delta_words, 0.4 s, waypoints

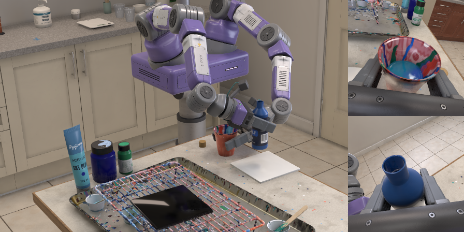R 251 679 1595, 89 45 12, 13 0 -99, 50. L 123 770 1686, -88 26 -40, -42 0 91, 74. Camera 819, -2 37 93, 100 4 0

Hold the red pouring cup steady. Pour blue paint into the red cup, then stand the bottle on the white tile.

R right 13 down 49 near 6 ccw 5 close 4 L right 0 tipaway 0 close 1
